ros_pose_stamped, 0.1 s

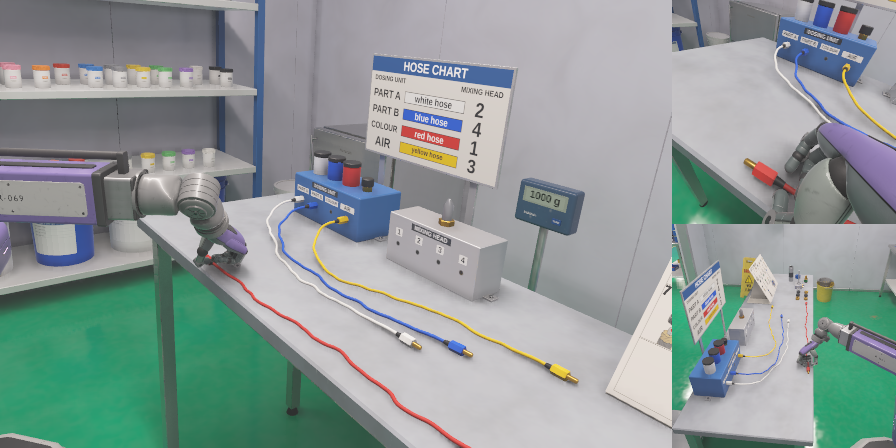R 567 -43 5, -28 30 -91, 87 48 -11, 7, tips 17 29 104, 18 66 105, 6 36 87, -8 32 78, -18 33 70. Base. Camera 455 -1111 479, 32 89 -33, 95 -31 6
pose: {position: {x: 0.5669, y: -0.0429, z: 0.0051}, orientation: {x: -0.507, y: -0.837, z: -0.057, w: 0.200}}
gripper: {position: 0.0070}
thumb: {thumb_x: 0.0174, thumb_y: 0.0292, thumb_z: 0.1040}
index: {index_x: 0.0178, index_y: 0.0664, index_z: 0.1050}
middle: {middle_x: 0.0063, middle_y: 0.0359, middle_z: 0.0866}
ring: {ring_x: -0.0084, ring_y: 0.0316, ring_z: 0.0783}
little: {little_x: -0.0182, little_y: 0.0327, little_z: 0.0700}
base: {forward: 0.0000, left: 0.0000, turn_left: 0.000}

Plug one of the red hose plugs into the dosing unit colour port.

pose: {position: {x: 0.5658, y: -0.0403, z: -0.0029}, orientation: {x: -0.506, y: -0.837, z: -0.057, w: 0.199}}
gripper: {position: 0.0065}
thumb: {thumb_x: 0.0172, thumb_y: 0.0285, thumb_z: 0.1042}
index: {index_x: 0.0178, index_y: 0.0663, index_z: 0.1052}
middle: {middle_x: 0.0063, middle_y: 0.0359, middle_z: 0.0864}
ring: {ring_x: -0.0083, ring_y: 0.0313, ring_z: 0.0774}
little: {little_x: -0.0181, little_y: 0.0329, little_z: 0.0704}
base: {forward: 0.0001, left: 0.0001, turn_left: 0.000}
